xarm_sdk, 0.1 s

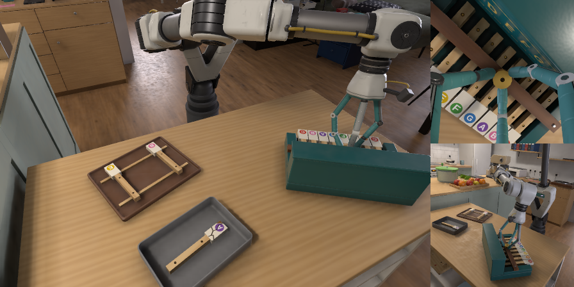R 690 156 73, 16 -10 -98, -31 -95 5, 22, tips 0 -17 199, 16 8 199, -15 9 198. Base. Camera 1036 -367 536, -70 29 -65, 39 92 0
arm.set_servo_cartesian([689.7, 156.1, 72.9, 177.1, -10.5, -17.7])
arm.set_gripper_position(106)
arm.move_thumb(0.0, -17.3, 198.9)
arm.move_index(15.7, 8.0, 199.4)
arm.move_middle(-14.6, 8.6, 198.2)
base.move(0.0, 0.0, 0.0)

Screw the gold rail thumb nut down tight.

arm.set_servo_cartesian([689.6, 155.3, 72.9, 185.0, -10.0, -59.7])
arm.set_gripper_position(33)
arm.move_thumb(0.0, -7.8, 196.2)
arm.move_index(2.7, 3.7, 195.0)
arm.move_middle(-4.1, 1.2, 194.8)
